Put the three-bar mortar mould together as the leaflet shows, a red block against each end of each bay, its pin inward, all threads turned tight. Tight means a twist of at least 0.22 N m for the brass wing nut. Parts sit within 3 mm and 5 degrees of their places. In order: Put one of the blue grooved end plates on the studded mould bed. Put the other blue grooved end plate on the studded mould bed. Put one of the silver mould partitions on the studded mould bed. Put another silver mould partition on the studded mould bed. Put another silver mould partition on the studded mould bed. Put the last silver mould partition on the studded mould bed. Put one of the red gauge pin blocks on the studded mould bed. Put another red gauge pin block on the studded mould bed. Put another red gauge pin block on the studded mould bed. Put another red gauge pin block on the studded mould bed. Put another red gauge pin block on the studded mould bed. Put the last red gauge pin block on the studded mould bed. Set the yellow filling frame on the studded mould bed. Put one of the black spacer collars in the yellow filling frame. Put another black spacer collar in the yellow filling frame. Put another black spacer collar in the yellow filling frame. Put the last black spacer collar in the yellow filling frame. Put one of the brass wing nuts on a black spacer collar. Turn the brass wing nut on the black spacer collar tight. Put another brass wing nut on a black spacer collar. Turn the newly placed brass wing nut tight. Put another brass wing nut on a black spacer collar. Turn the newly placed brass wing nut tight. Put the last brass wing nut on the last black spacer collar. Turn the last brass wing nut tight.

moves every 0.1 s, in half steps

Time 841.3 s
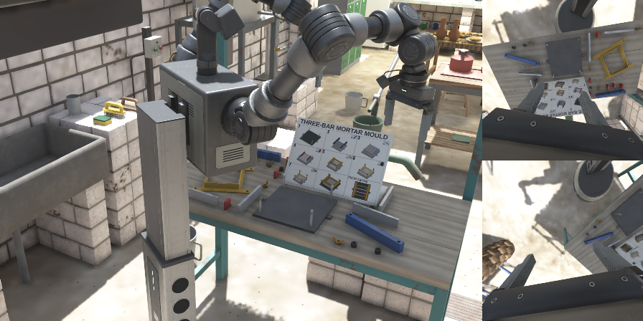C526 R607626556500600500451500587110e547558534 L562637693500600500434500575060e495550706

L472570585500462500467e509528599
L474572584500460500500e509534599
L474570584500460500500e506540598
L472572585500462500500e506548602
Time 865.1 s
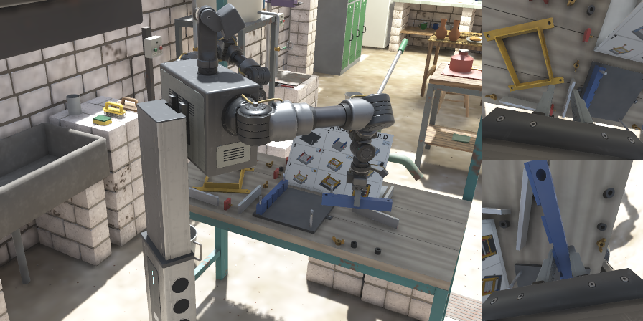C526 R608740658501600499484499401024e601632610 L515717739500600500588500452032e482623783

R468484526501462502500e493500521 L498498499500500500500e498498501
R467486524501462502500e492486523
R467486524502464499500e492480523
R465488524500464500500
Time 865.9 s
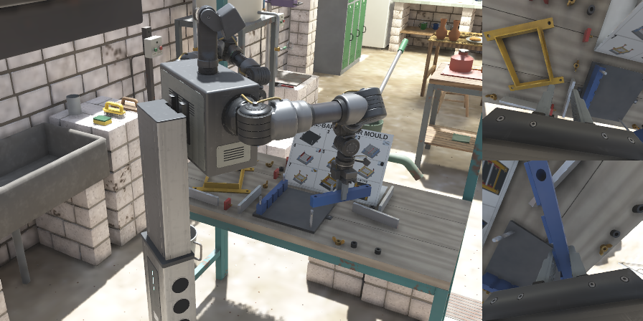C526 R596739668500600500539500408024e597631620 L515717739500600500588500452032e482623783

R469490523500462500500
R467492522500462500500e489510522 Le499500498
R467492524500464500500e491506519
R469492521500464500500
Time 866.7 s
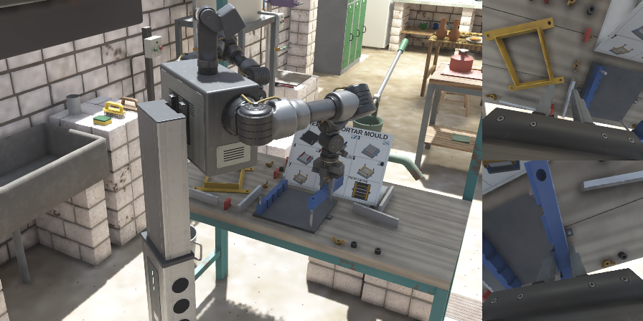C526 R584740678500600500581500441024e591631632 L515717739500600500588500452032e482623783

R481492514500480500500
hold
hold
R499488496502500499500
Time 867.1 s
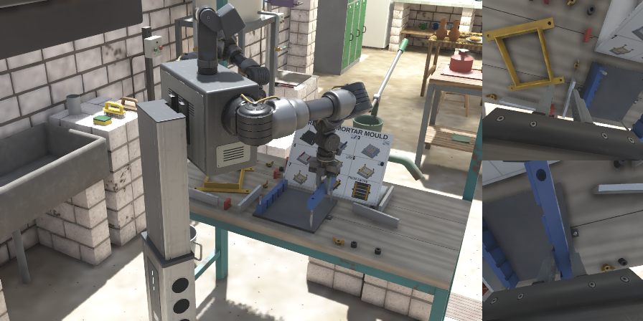C526 R581741680500600499587500451024e590631634 L515717739500600500588500452032e482623783

hold
hold
R496490499501500498500
R495490497503498497500
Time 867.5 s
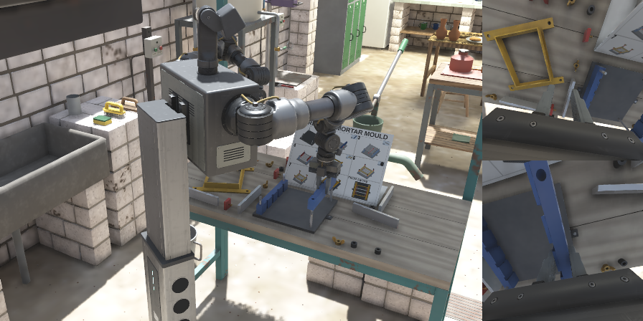C526 R581741680501600501587500452024e590631633 L515717739500600500588500452032e482623783

R497492497500498500500
R499496498
R499500498
R498502499500500500500
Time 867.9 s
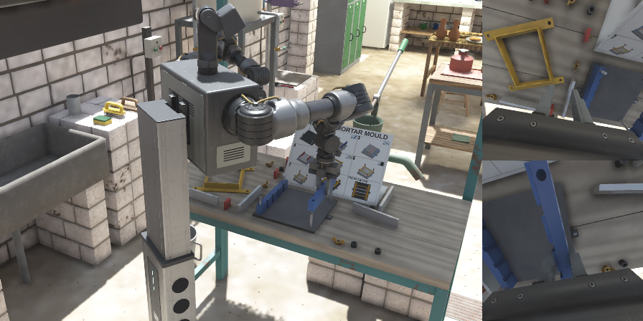C526 R581742680500600500588500452024e590632633 L515717739500600500588500452032e482623783

R498502499
R498502499
hold
hold
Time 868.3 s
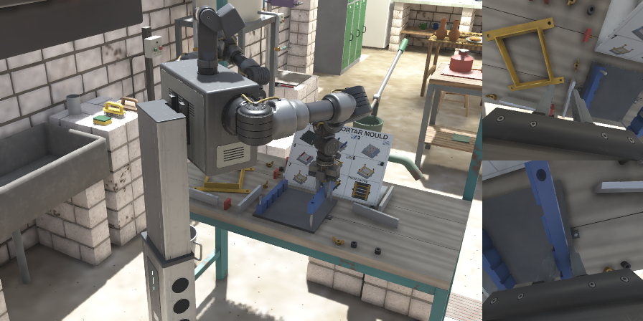C526 R581744680500600500588500452024e590634634 L515717739500600500588500452032e482623783

R498488501
hold
hold
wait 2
R497488497
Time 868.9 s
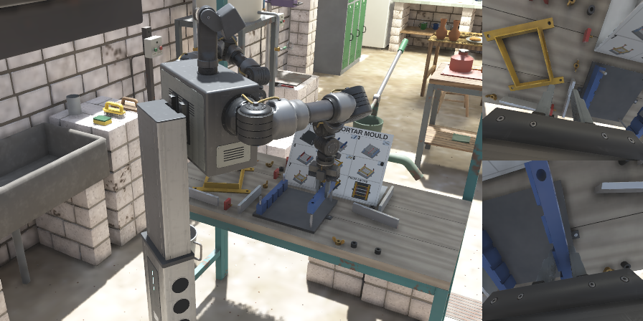C526 R581744680500600500588500452024e590634634 L515717739500600500588500452032e482623783

hold
hold
hold
R498508499
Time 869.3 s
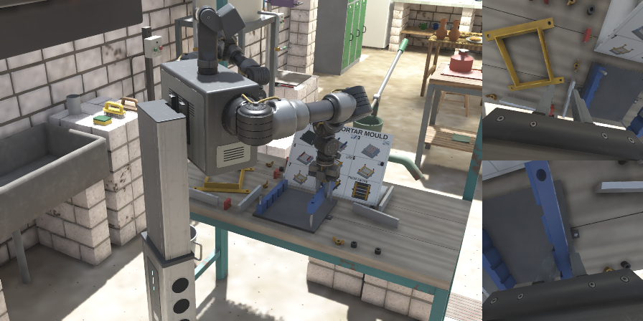C526 R581744680500600500588500452024e590634633 L515717739500600500588500452032e482623783

R498530499
R498542499e498548499
R498540499e498552494
R499540498e496548495
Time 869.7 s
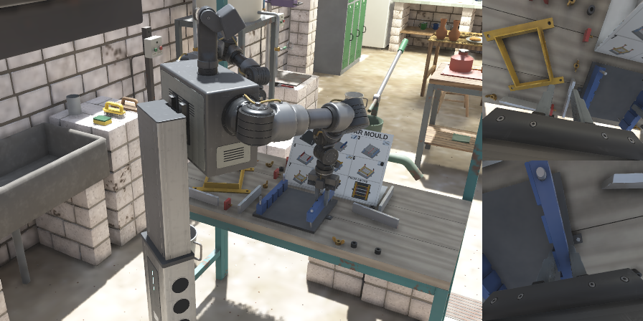C526 R581755680500600500588500452024e589644633 L515717739500600500588500452032e482623783

R499536498
R498524499
R498506499e499514498
hold
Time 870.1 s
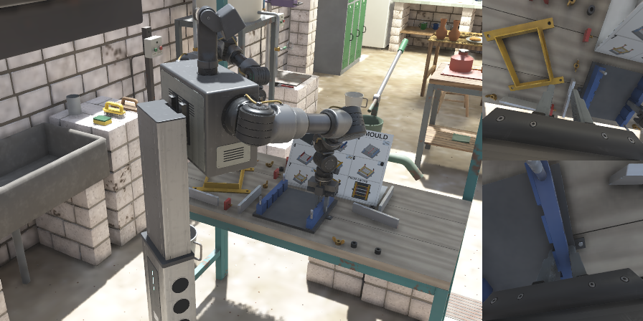C526 R581761680500600500588500452024e587651634 L515717739500600500588500452032e482623783

hold
R499500498500500500510 L498498499500500500492
R499500498500500500508
L498500499
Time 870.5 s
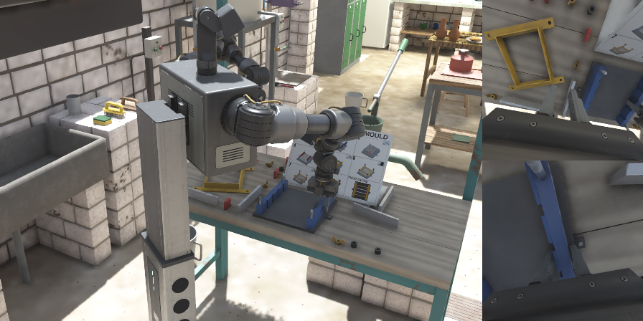C526 R581761680500600500588500452033e587651633 L514717739500600500588500452024e482623783

hold
R500498500 L501502498
R500476500 L501510487
R499450498 L496520472
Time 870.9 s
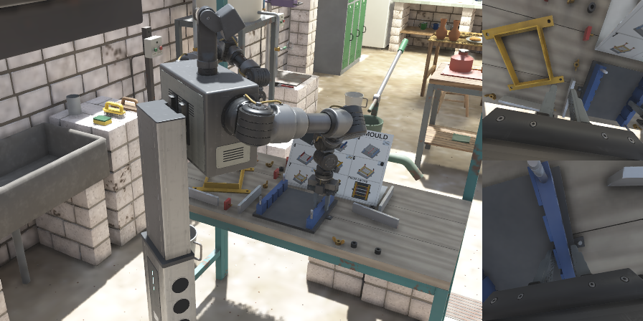C526 R581758680500600500588500452032e588650633 L515719737500600500588500452024e483624782

R498424492 L495532458
R496408485 L494542450
R496412455 L494548441
R491424430 L495552437
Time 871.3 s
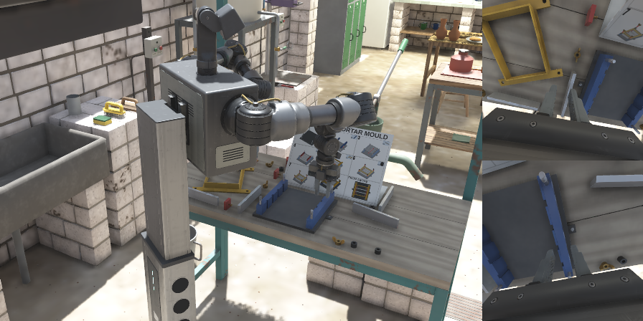C526 R580742676501600501588500452032e593637627 L513726728500600500588500452024e493631778

R490434411 L494556435
R488438404 L494556435
R487442402 L493556438
R487444402e522446421 L494556440
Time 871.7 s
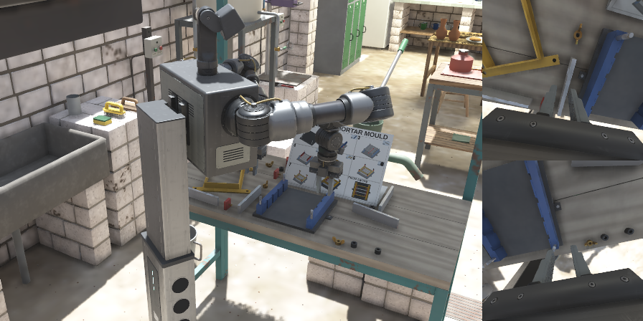C526 R578729657501600501588500452032e601626611 L512738715500600500588500452024e505644769

R488448406e515450425 L493554446
R488452412 L496550455
R490464426 L495542468500498500500
R493472444 L498532480
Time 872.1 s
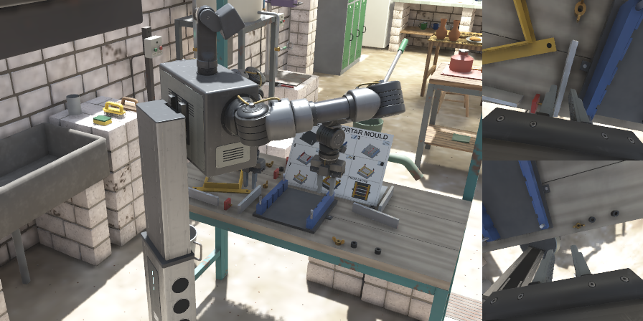C526 R575718638501600501588500452032e603617595 L511750704499600500588501453024e511655761

R495486468 L499520490
hold
hold
hold
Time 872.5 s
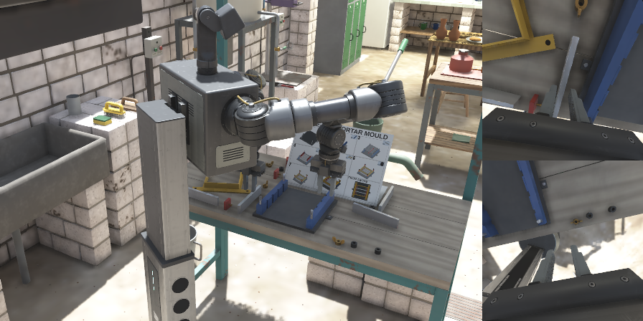C526 R575717635500600501588500452032e604616591 L511752704500600500588500453024e512658759

hold
hold
hold
R502500499 L499498498
